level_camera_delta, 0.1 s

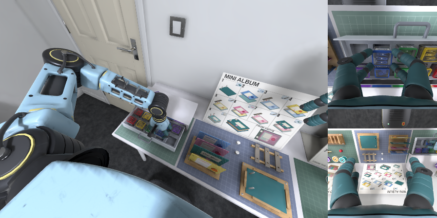R 334 172 96, 0 100 0, -89 0 45, 112, tips 19 -66 131, 19 66 131, -19 66 131, -19 -66 131. L -19 546 275, 0 100 0, -89 0 46, 39, tips 19 27 131, 19 -28 131, -19 -28 130, -19 27 130. Base. Head 27 52. Camera 1403, 0 79 61, 100 0 0

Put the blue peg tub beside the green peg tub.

R500500500i500500500m500500500r500500500 L501505500500500500486t500488497i500520494m500519495r500481494 B500500500
